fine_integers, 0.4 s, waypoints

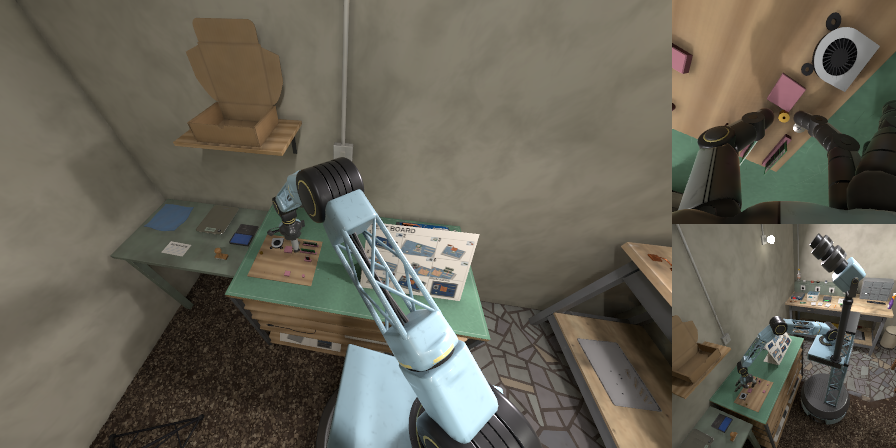R 603 592 851, -1 0 -100, 81 59 -1, 26, tips 0 -26 176, 30 124 157, 0 24 178, -30 125 157. Base. Head 15 48. Camera 17 224 1741, 65 17 -74, 26 -97 0
60330,59158,85096,-14277,-27914,47,2601,0,-2573,17611,3034,12418,15723,0,2357,17841,-3035,12451,15678,0,0,0,2601,8363

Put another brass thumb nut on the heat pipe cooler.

60363,59094,84762,-14279,-27918,32,1641,0,-2086,17603,3034,12439,15704,0,1838,17821,-3034,12419,15751,0,0,0,2605,8362
